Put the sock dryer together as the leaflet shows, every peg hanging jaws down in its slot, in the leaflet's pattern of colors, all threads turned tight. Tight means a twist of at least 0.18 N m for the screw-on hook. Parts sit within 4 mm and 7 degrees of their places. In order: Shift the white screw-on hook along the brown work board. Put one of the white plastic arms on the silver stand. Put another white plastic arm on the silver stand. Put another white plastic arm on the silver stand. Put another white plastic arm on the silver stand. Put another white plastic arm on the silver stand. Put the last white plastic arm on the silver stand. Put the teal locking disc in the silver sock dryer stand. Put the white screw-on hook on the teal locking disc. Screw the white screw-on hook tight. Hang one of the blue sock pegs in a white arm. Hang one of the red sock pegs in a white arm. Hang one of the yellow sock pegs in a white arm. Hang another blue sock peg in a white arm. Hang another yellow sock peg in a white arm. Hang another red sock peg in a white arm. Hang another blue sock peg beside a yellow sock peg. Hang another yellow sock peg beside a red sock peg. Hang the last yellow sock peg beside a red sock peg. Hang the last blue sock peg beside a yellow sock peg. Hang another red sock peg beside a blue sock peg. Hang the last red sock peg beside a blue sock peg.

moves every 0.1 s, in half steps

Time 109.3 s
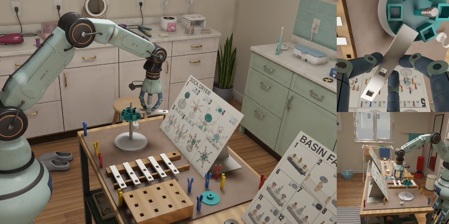C529 R492682584495600497507503600024t500475646i515510645m486510645e430586540

Rt500503499i500498500m501498499
Rt500499500i500500499m500499500
Rt500498500i502501500m498501500
Rt500496500i504502500m496502500
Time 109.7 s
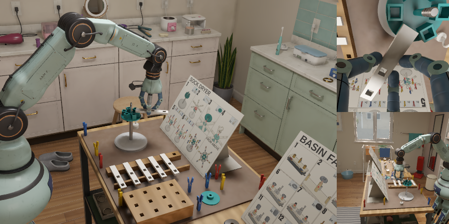C529 R492682584495600497507503600026t500474647i515510645m485510646e430586540

Rm496502500
hold
Rt500501500i504502501m495502501
Ri504502501m495502501
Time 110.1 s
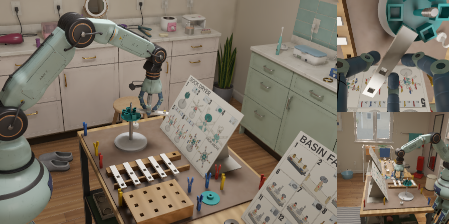C529 R492682584495600497507503600034t500471647i519512645m481512646e430586540

R500490500t500501500i505502501m495502501
R500468500t500499500m496502501
R505456487500508500500m497501500
R516458467502518499500i502501500
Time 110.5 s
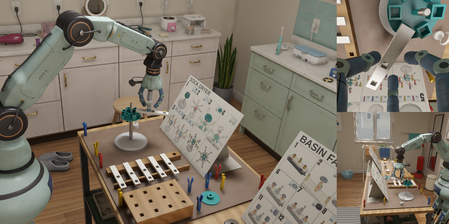C529 R492677583495600498509503600040t500471647i524514646m476514647e428584538

R532476440502530499500
R548502412503546501500
R554532401503556501500
R550560405503560501500
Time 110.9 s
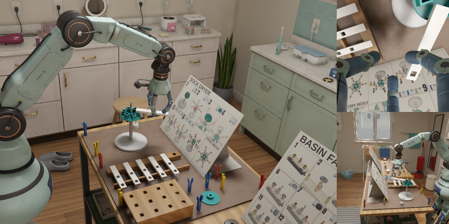C529 R501677566495600501540501592042t500471647i525515646m475514646e432583530

R547578413504562500500
R543588421504562500500
R539590425503560503500
R536586433503552503500
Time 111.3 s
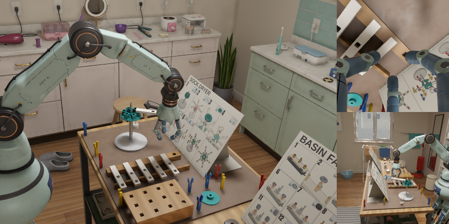C529 R511695549495600507578500563042t500471647i525515646m475514646e442589523

R527576448501540502500
R517558468500528500500
R509536485500516500500
hold
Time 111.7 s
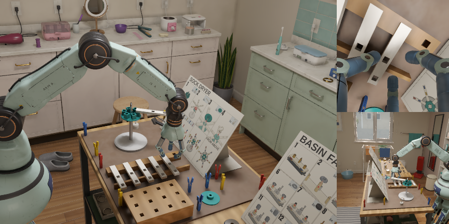C529 R515708541495599509590500544042t500471647i525515646m475514646e448596520

R500502500
hold
hold
R501522502502498499500
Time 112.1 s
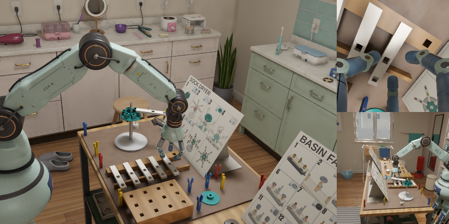C529 R515709541495599509590500544042t500471647i525515646m475514646e448596520

R501542502
R500548500
R500540500
R500524500
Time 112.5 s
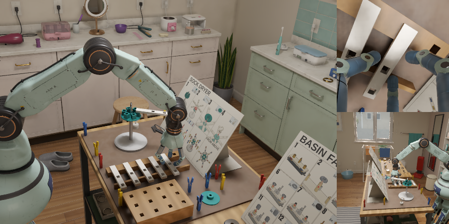C529 R515718541495599510590500544042t500471647i525515646m475514646e452601521

R500506500
hold
Rt500505500i496498500m504498500
hold
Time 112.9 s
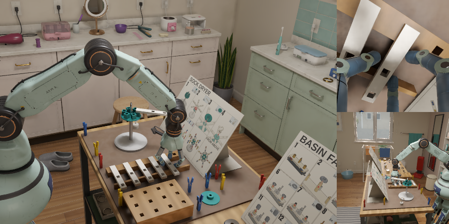C529 R515719541496599510590500544041t500472647i525514646m475514646e452601521

Rt500505500i496498500m504498500
Rt500505500i496498500m504498500
Rt500505500i496498500m504498500
Rt500500499i496497500m500499500
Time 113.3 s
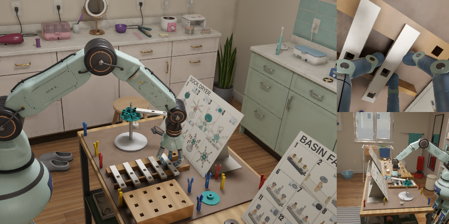C529 R515719541496599510590500544031t500477647i520513647m480513647e452601521

Ri496497500m499500500
Ri495496500
Rt500502499i499498499m502499499
Rt500506499i495496497m506496498
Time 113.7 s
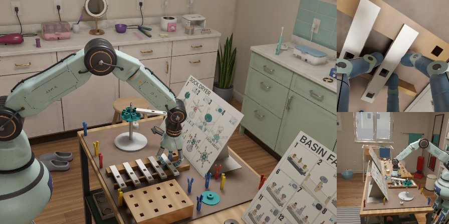C529 R515719541496599510590500544030t500476646i518511647m480512646e452601521

Rm506496498
hold
Rt500505498
Ri498496499m501497499
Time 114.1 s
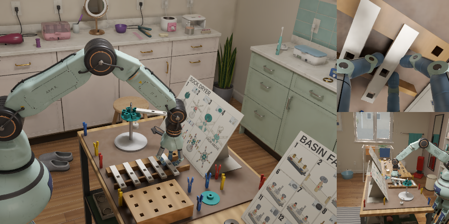C529 R515719541496599510590500544026t500477647i515511646m483511646e452601521

hold
R500496500
R500478500
R499456503499496498500
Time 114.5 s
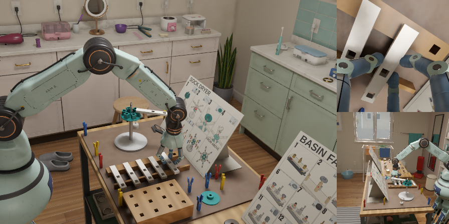C529 R515715541496599510590500545026t500476647i515511646m483511646e451600521

R491436513501482497500
R479424527500466496500
R469414547499446494500i499495499
R462406566499426492500
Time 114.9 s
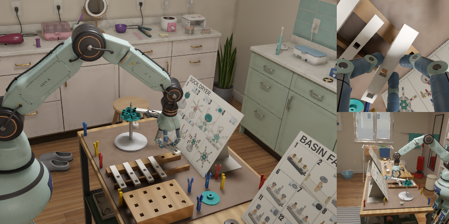C529 R510698549497600509570496571026t500476647i516510646m483511646e443590522

R458410576496416491500
R460414582497412493500
R463420589497408493500
R466426594497408493500
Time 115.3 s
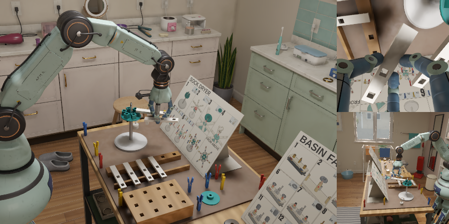C529 R503681565499600505518495598026t500476647i516510646m483511646e431582528

R466436599495410494500
R461442603496408495500i499496499m500497500
R453456605496412495500
R441470603496414495500
